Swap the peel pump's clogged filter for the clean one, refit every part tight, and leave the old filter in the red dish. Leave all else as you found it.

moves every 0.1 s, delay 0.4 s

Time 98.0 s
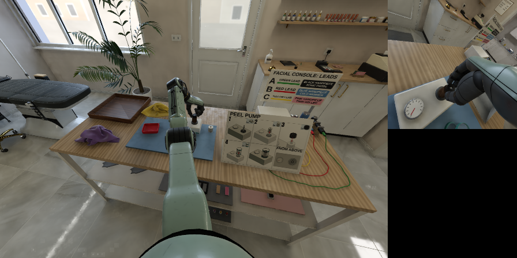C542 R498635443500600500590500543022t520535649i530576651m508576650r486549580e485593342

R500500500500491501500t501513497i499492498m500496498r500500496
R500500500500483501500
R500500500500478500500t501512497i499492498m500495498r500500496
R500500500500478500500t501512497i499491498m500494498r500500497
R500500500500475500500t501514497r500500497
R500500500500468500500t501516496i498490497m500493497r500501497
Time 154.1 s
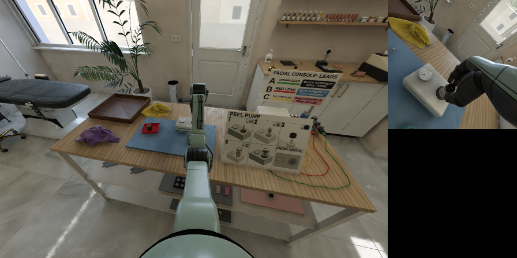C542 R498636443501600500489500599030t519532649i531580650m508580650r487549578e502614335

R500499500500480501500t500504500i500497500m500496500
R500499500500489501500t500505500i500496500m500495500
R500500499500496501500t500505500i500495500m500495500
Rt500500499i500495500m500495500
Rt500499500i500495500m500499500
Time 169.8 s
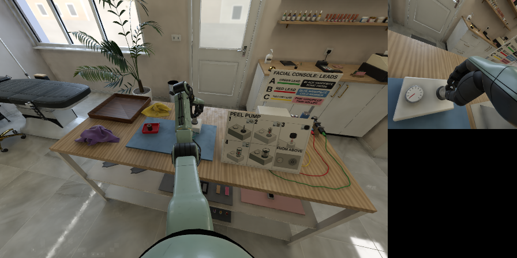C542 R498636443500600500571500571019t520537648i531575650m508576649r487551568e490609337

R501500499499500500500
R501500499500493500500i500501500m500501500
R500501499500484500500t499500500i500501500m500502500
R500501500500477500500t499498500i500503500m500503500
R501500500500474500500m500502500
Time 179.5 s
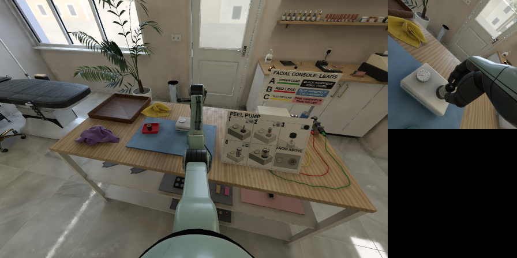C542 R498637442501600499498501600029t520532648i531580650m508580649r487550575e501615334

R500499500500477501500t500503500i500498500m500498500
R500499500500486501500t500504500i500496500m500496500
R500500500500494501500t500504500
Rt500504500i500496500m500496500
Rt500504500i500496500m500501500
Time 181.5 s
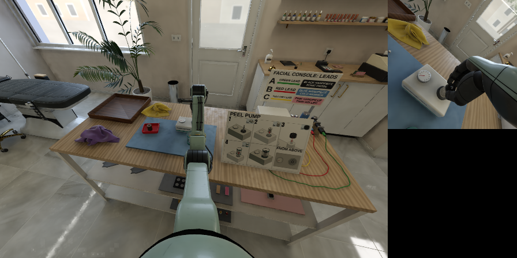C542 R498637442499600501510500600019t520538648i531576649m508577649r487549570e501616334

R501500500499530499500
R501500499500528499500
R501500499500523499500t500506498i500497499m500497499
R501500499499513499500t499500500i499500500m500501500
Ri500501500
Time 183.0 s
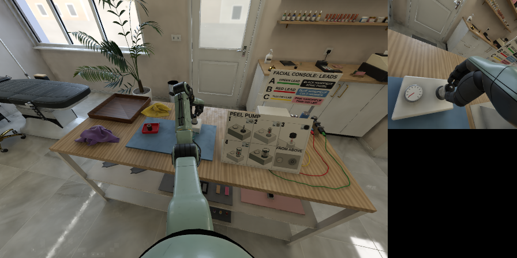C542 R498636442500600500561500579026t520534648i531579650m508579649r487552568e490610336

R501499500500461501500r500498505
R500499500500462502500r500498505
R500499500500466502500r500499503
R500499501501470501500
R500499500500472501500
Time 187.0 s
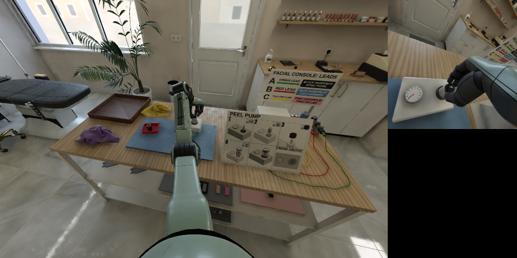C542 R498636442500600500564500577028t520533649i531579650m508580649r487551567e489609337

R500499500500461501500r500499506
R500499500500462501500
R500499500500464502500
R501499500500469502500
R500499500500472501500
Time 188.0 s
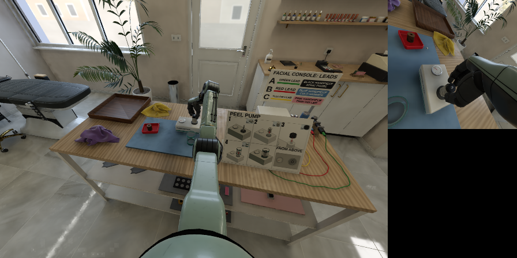C542 R498637442501600500439501580030t520532649i530581650m508580650r487549579e510604338

Rt500504499i500498499m500498499
Rt501510497i499496498m500496498r500500497
R500500500500501500500
R500499500500509500500r500500496
R500499500500518500500i500495499m500496499r500500497
R500500500500522500500t500510498m500495499r500500497
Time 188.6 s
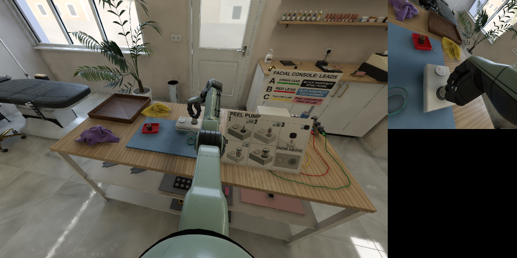C542 R498637442500600500430500571022t520535649i531575650m508578650r487549579e512597341

R500500500500524500500t501511497i499494498r500500497
R500500500500529500500t501513496m499494497r500501497
R500500500500534499500t502514496i499494498m499493497r500501497
R500500500500537499500r500501497
R500500500500538499500m500494498r500501497
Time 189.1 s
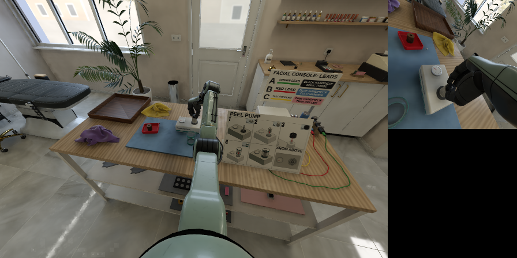C542 R498637442500600500448500585020t520537648i531575650m508577649r487549574e510606338

R500500500500539499500
R500500500499539499500r500501498
R500500500499539499500
R500500500500537499500
R501500500500533499500
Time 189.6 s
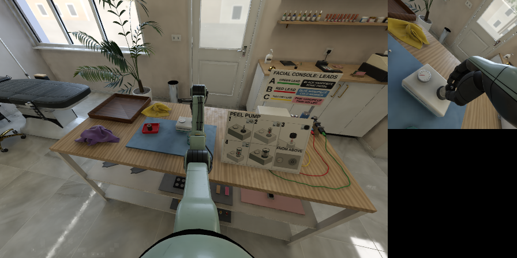C542 R498637442499600500509500600019t520537648i531575649m508576649r487550569e500616334

R501500500499530500500
R501499500500524500500t500507498i499497499m500497499
R501499499500514499500t499500500i500499500m500501500
Rt500499500i500501500
R501500499499499500500i500501500m500501500
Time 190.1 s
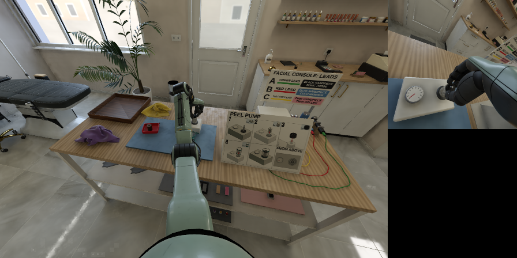C542 R498637442500600500572500570019t520537648i531575649m508576649r487551567e489608337

R501500499500490500500i500501500m500501500
R500500500500479500500t500499500i500501500m500502500
R500500500500473500500t500498500i500502500m500502500
R500500500500470500500i500502500
R500500500500466501500
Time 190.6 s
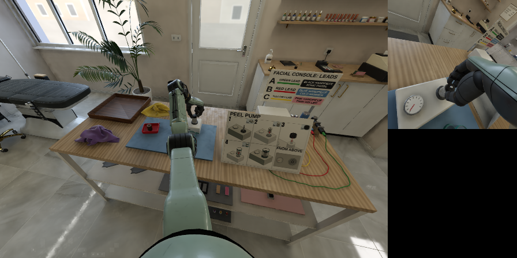C542 R498637442500600500586500552023t520535648i532577650m508577649r487551567e486599340

R500500500500463501500m500501500r500498505
R500500500500462501500t500499500i499501500r500497508
R500500500500462501500r500497508
R500499500501462501500r500499507
R500499501501462501500
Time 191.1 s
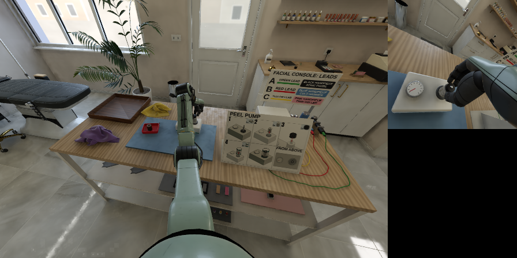C542 R498637442501600500550500587027t520533648i532579650m508579649r487551567e492613335

R500499501500463502500
R500499500500466502500
R500499500500470501500r500500501
R500499500500473501500i500499500
R500499500500480501500t500504500i500496500m500497500
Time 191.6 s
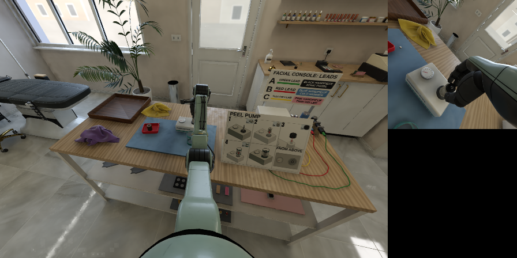C542 R498637442502600500480500598029t520532648i531580650m508580649r487548578e504614335

R501499499500490501500i500495500m500496500
R500499499500496501500t499504500i500495500
Rt499504500i500499500m500501500
R499500500t499500500i500499500m500499500
Rt501506498i499496499m500497499r500501498
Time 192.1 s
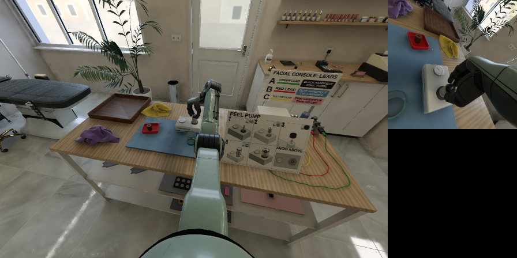C542 R498637443501600500432500574027t520533648i531579650m508579649r487548580e511599340

Rt501510497i499494498m500494498r500500496
Rm500495498
Rr500500496
R499499501r500500497
Rr500500497
Rt501511497r500501497
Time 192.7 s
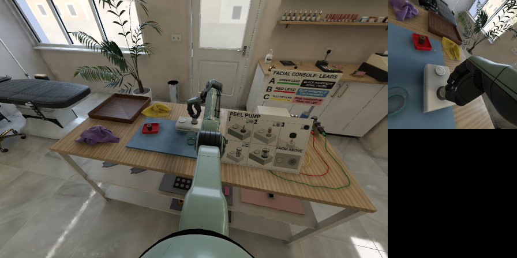C542 R498637442500600500430500571020t520537648i531575650m508577649r487549578e512597341

Rt501512497i499495499m500495499r500501497
Rt502514496i499494498m500494498r500501497
R499499500500504500500t502515496r500501497
R499499500500513500500
R500499500500520500500i499494499r500501498
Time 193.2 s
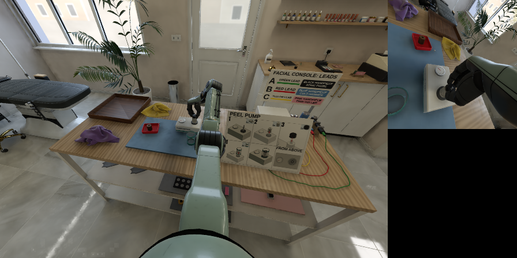C542 R498637443500600500430500571020t520536648i531575649m508576649r487549572e512597341

R500499500500523500500
R500500500500524500500
R499500500500529500500
R499500500500535499500
R500500500500538499500
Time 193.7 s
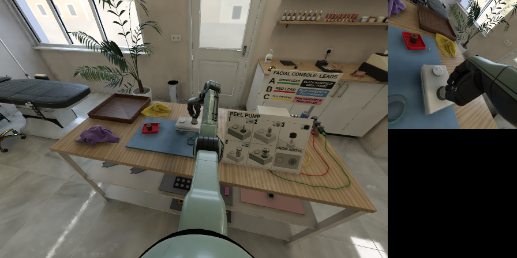C542 R498637442500600500443500582019t520537648i531574649m508576649r487550568e510604338

R500500500500539499500
R500500500499539499500
R500500500499539499500
R500500500500539499500
R501500500500536499500
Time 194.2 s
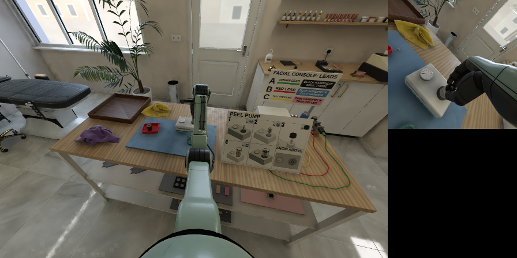C542 R498637443499600500498500600019t520537648i531574650m508576649r487551567e502615334

R501500499500531499500
R501500499499528499500
R501500499499526499500t506514496i499494498m499492497r500501500
R502499499500518499500
hold
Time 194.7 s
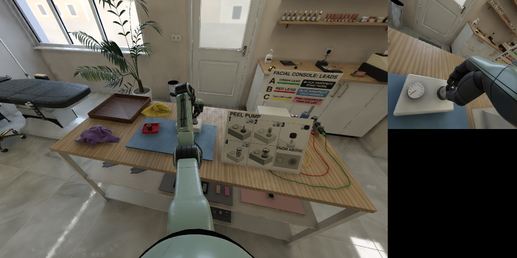C542 R498637443499600500564500577019t518537648i531574650m509577649r487551567e490610336

R502499498
Rt508513496
Rt506511497i498495498
Rt502505499i499498499m500497499
Rt499500500i500501500m500501500
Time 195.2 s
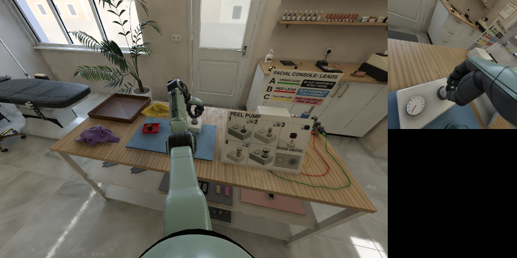C542 R498637443500600501587500549019t517538648i531574650m508577650r487552567e486598340

Rt499499500
Rm500501500
Rt499500500i500501500m500502500
Rt499499500i500502500m500503500
Rt500494500i500507500m500506500r500499502
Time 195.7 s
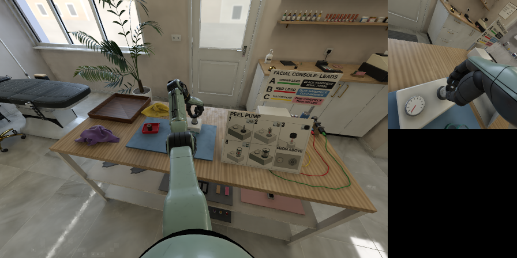C542 R498637443500600501587500549021t518536648i532575650m508578650r487552567e485598340

R500500500t501492500i499510500m500506500r500498506
Ri499507500m500503500r500499506
Rt502497500i499502500r500499507
Rt501500500r500499506
Rr500499505
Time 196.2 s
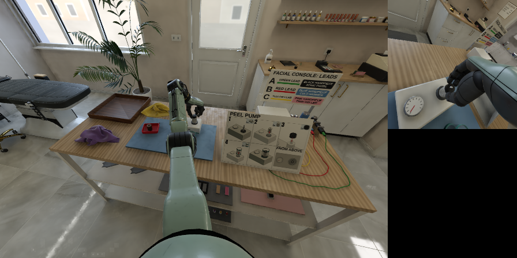C542 R498636442500600501587500549028t517533648i532579650m508582650r487551568e485598340

R500499500r500499503
R500498500
R500491500499496500500
R500482499500491500500t500498500i500502500m500501500
R500481494500489500500t500495500i500505500m500505500
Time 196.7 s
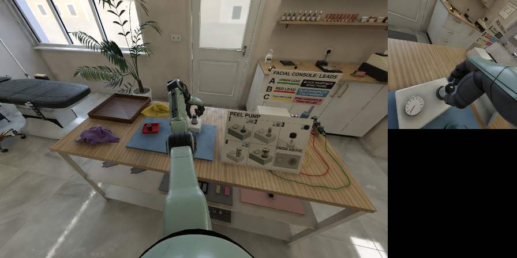C542 R498637443500600500587500549038t519528648i531585650m508585650r487549579e485598340

R499485487500488500500t500492500i500508500m500508500
R497495480500487500500t500490500i500510500m500510500
R495506474500488500500t500489500i500511500m500511500
R495512471499489500500t500489500i500511500m500511500
R495513468499488500500
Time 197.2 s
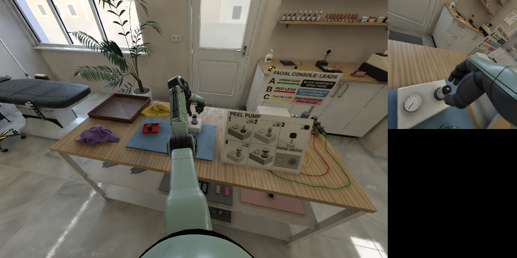C542 R498630442500600500581500558042t519526648i531587650m508586650r487548579e486601339

R494514465499487500500
R494515463499487500500
R493515463499486501500
R494513470499488501500
R497509479498492500500
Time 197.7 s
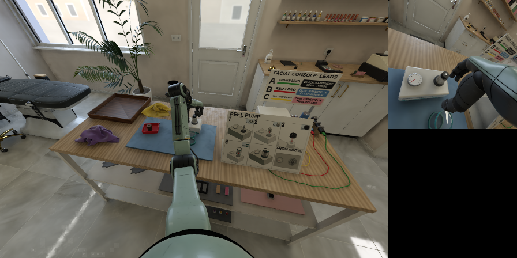C542 R495632427500600501566499575073t519510648i531603650m508603650r487548579e488622329

R498505490498496500500
R499503497
hold
hold
R501507500
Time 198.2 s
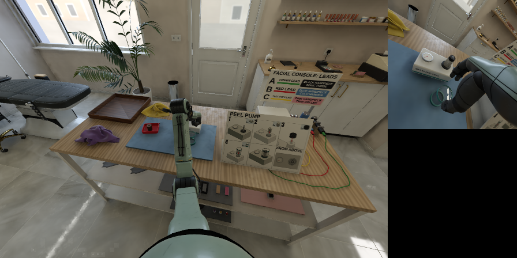C542 R493639410500600501547499588075t519509648i531604650m508604650r487548579e490638317

R502516500
R502522500
R501523500t501504500i500498500m500498500
R500519500t501507500i500495500m500495500
R499514500
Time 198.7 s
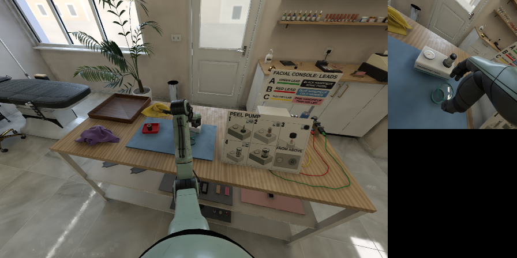C542 R492641410500600500546500589075t519509648i531604650m508604650r487548579e490639316

R499507500t500504500i500495500m500495500
Rt499500500i500499500m500499500
Rt500504500i500498500m500498500r500500499
Rt500500501r500500501
Rt500503500i500495500m500495500
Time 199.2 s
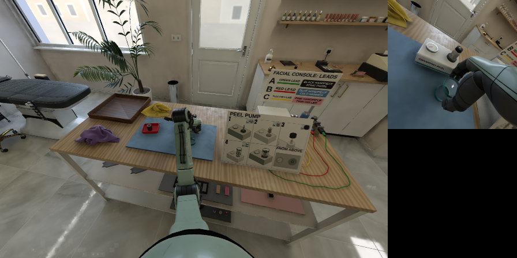C542 R493651410500600500547500589065t520515648i531599650m508599650r487548579e491644311

Rt500504500i500495500m500495500r500500501
Ri500495500m500495500
Rt500504500i500495500m500495500
Rt500504500i500495500m500495500
Rt500499500i500499500m500499500
Rt500506499i500498499m500498499r500500498
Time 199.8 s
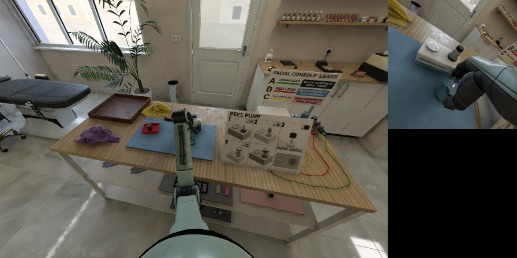C542 R493652410500600500547500589056t520519649i531594650m508594650r487548580e491644311

Rt501512498i499495499m500496499r500500496
Rt501516497i499493499m500494498
Rr500500496
R500498500500499500500t501515498i499491499m500492498r500500497
R500491500500495500500r500500497
R500481500500490500500r500500497
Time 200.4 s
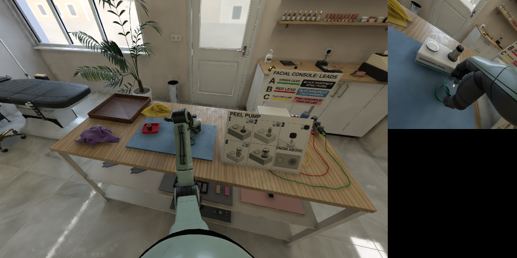C542 R493652410500600500547500589049t520522648i531590650m508590650r487548577e491644311

R501473500500486500500r500501497
R501469500500483500500
R501468500500482500500r500501497
R500469500500482501500
R501471503500483501500
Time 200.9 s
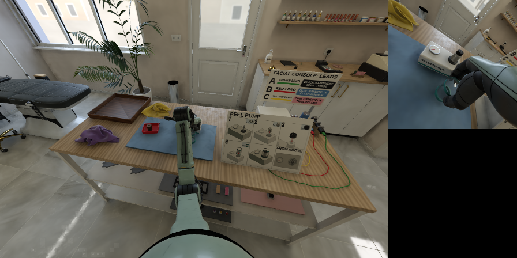C542 R493645410500600500534500594048t520522649i531589650m508589649r487549572e493642313

R501473506500483500500r500501498
R502476510500482500500
R502479513500482501500
R503483516500483501500r499501500
R504486519500483501500
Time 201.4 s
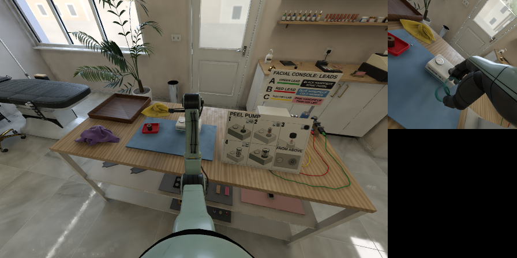C542 R493630411500600500504500600048t520522649i531589650m508589649r487550569e497636320

R505489523500483501500
R505492527500483500500
R505495529501483500500
R504496529501483501500
R505497526501485501500
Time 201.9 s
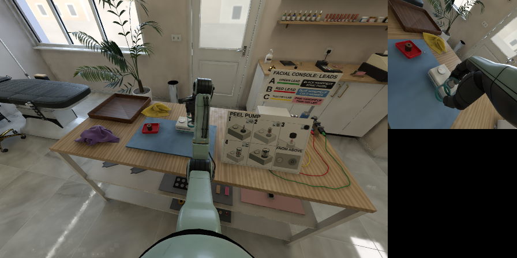C542 R494620419500600500470500595048t520522649i531589650m508589649r486551568e504624329

R505497523501487500500
R504497521501489500500
R503497519501490500500
R503498517501491500500
R502499513501494501500
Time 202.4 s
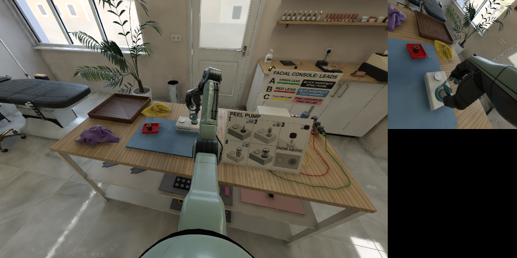C542 R497617435500600499440501580048t520522649i531589650m508589649r486551568e510601339

hold
R500500501501500500500
hold
hold
R500508501
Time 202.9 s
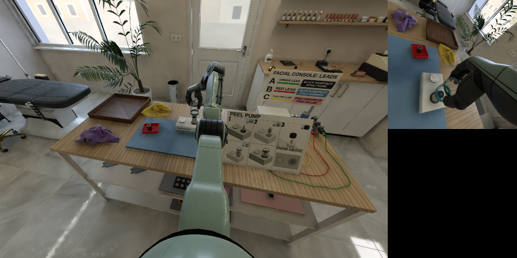C542 R498616442500600499429500571048t520522649i531589650m508589649r486551568e512585344

R500518501
R500526501
R500530501
R500527500
R500522499
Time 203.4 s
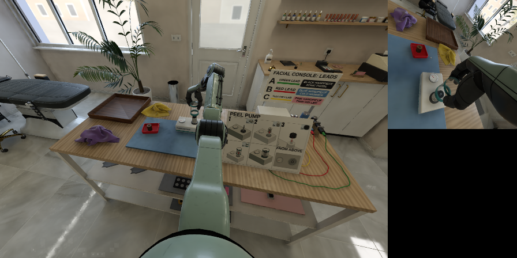C542 R498619443500600500430500571048t520522649i531589650m508589649r486551568e512586344

R500513499
R500509500
R500506500
R499505500
R499503500
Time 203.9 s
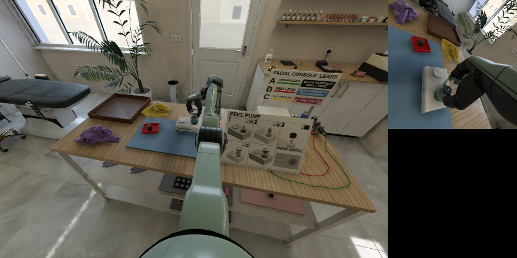C542 R498633443500600500430500571048t520522649i531589650m508589649r486551568e512593342

hold
hold
R500502500500509500500
R500502500500518500500
R500502500500521500500
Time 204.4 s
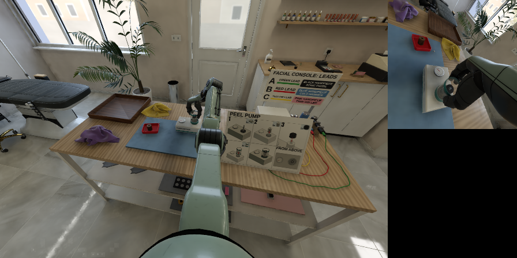C542 R498635443500600500430500571048t520522649i531589650m508589649r486551568e512595342

R500502500500522500500
R500502500500526500500
R500502500500532500500
R500502500500536499500
R500503500500538499500
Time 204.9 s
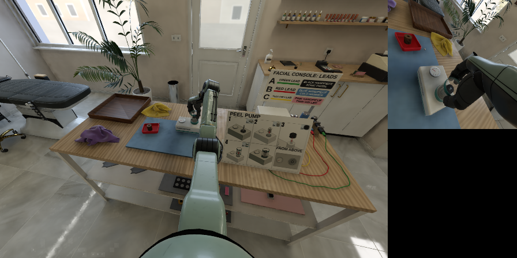C542 R498635443500600500450500586048t519522649i531589650m508589649r486551568e510604339

R500503500500539499500
R500502500499539499500
R500502500499540499500
R500503500500539499500
R500502499500534499500
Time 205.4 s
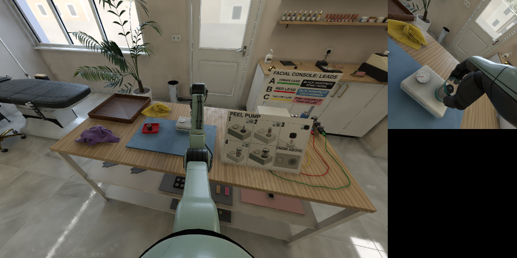C542 R498635443499600501511500599048t519522649i531589650m508589649r486551568e501615335

R500502499500529499500
R500502500499527499500
R500502499499524499500t501511498i500495499m500495499
R500502499499516499500t500503500i500498500m500499500
R501502499499508500500t500499500i500501500m500501500
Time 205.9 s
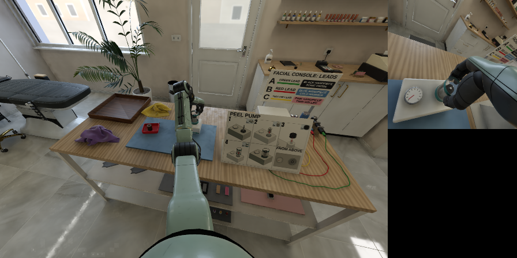C542 R498635443499600501575500566048t519522649i531589650m508589649r486551568e488606338

R501502499500501500500
R501502499500495500500t500499500i499501500m500501500
R500501500500486500500i499501500m500501500
R500500500500479500500t500497500i500503500m500503500
R500500500500477500500t500495500i500506500m500506500r500499504
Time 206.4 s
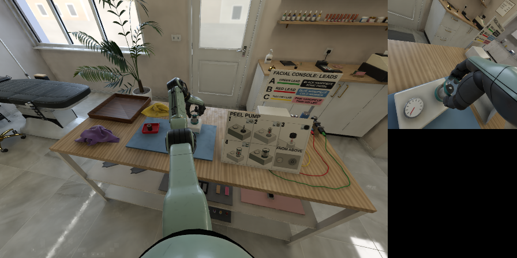C542 R498635443500600500589500545050t519521649i531590650m508590650r486551568e485595341

R500500500500475500500r500499506
R500500500500469500500i500503500m500503500r501499506
R501500500500464500500r501499506
R501500500500463501500r500499505
R501499500500462501500r500499505
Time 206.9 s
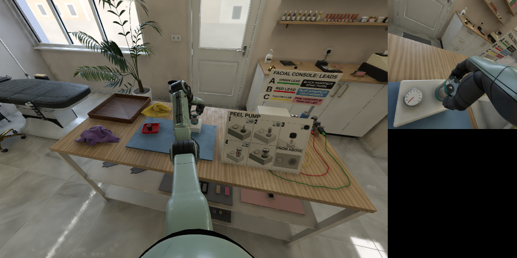C542 R498636443500600500570500571059t519517649i531596650m508595650r486551570e488606338

R500499500500462501500r500499503
R500499500500462501500
R501499501500462502500
R501500501500465502500
R501499500500470501500
